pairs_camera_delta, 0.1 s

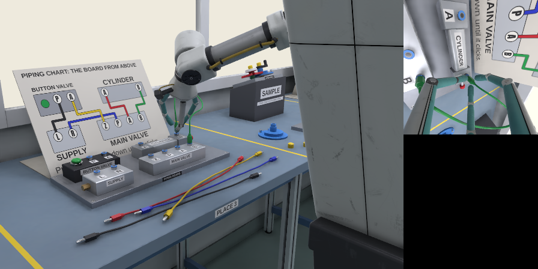R -77 -29 1142, -17 62 77, -10 -78 61, 20, tips 0 -15 199, 15 10 200, -15 9 199. Base. Camera 1187, 1 -96 -29

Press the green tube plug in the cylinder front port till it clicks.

position x=-1 y=-7 z=+0 rotation rx=-9.1 ry=+1.1 rz=-5.3 grip=-2 thumb thumb_x=+0 thumb_y=+0 thumb_z=+0 index index_x=-1 index_y=-1 index_z=+0 middle middle_x=+1 middle_y=-1 middle_z=+0 | base forward=+0 left=+0 turn_left=+0.0
